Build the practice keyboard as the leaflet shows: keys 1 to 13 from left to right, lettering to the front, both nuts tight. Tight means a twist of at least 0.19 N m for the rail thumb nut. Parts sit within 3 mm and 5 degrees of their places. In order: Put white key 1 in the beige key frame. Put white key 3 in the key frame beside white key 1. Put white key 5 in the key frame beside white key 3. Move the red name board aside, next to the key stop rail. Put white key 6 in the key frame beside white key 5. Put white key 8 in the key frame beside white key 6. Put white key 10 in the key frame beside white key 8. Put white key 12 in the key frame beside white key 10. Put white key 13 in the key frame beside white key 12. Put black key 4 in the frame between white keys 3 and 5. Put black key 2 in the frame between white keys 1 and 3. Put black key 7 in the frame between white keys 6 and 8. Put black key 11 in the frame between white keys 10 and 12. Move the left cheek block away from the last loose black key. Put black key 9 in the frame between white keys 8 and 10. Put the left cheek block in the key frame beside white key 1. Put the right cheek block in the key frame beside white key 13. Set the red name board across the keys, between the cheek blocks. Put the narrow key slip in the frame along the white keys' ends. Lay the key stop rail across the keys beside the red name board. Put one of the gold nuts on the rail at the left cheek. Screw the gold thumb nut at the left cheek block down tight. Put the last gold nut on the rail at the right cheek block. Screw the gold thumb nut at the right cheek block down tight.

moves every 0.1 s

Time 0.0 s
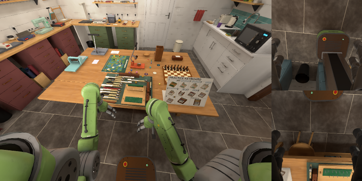C549 R519648296500600500400500504126t518426647i518574647m482574647r482426647e550614231 L442649320500600500600500496126t518574647i518426647m482426647r482574647e447614248 E502549

R500500499 L500500499t500499500i500501500m500501500r500499500
R505501503500499500500t500506500i500494500m500494500r500506500 L500502505500504500500t500494500i500506500m500506500r500494500
R512503508500497500500t500512500i500489500m500489500r500511500 L501506515500510500500t500488500i500512500m500512500r500488500
R520505515500489500500t500511500i500489500m500489500r500511500e495505506 L498511526500519500500t500489500i500512500m500512500r500488500e499504512
